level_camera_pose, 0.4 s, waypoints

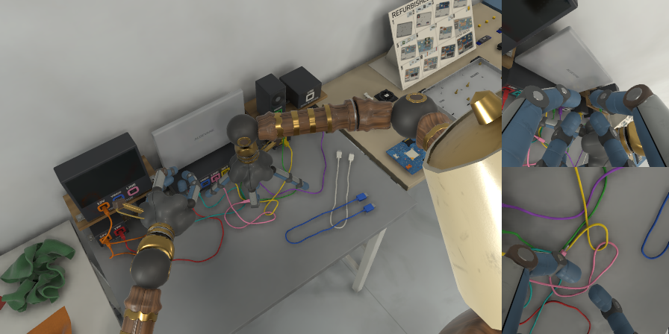R -36 1086 725, 8 100 0, 0 0 -100, 21, tips 0 -20 163, 146 0 157, 0 20 163, -144 0 160. L -231 886 640, 4 25 97, -31 -92 25, 25, tips 0 22 179, 22 0 178, 0 -22 179, -22 0 179. Base. Camera 1184, -4 80 60, 100 5 0
R491772431508600500500500400021t500500500i500500500m500500500r500500500 L442721410504525597469408525025t500500500i500500500m500500500r500500500 B500500500

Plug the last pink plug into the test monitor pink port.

R480776435500600500529500404021r497500497 Lt500501500
